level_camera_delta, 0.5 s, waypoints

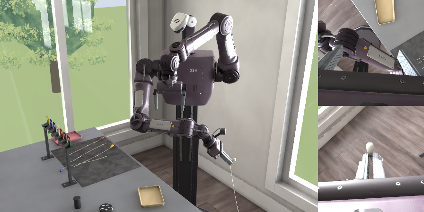R 340 892 1516, 70 71 -12, -17 -1 -99, 7. L 45 604 1505, 0 100 0, -99 0 11, 110. Camera 1049, 0 37 93, 100 0 0

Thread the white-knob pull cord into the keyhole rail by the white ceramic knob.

R499500500500500501499 L499500500
